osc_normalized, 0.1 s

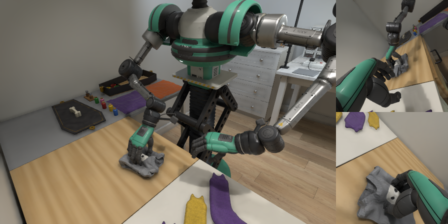R 449 75 784, 5 0 -100, 98 17 5, 36, tips 16 23 124, 21 74 125, 4 74 125, -13 70 122, -27 72 109. L 351 292 873, 15 -41 -90, -31 85 -43, 40, tips 15 -19 124, 21 -74 125, 4 -74 125, -13 -75 122, -28 -77 109. Base. Camera 767 576 1330, -59 -64 -50, -72 69 -5

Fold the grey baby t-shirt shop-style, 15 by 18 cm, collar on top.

[-0.006, -0.005, -0.003, 0.000, -0.001, 0.052, 0.22, 0.000, 0.000, 0.000, 0.000, 0.000, 0.000, 0.000, 0.000, 0.000, 0.000, -0.007, 0.000, 0.000, 0.000, 0.000, 0.000, 0.000, 0.000, 0.000, 0.000, 0.000, 0.17, 0.000, 0.000, 0.000, 0.000, 0.000, 0.000, 0.000, 0.000, 0.000, 0.000, 0.000, 0.000, 0.000, 0.000, 0.000, 0.000, 0.000, 0.000]
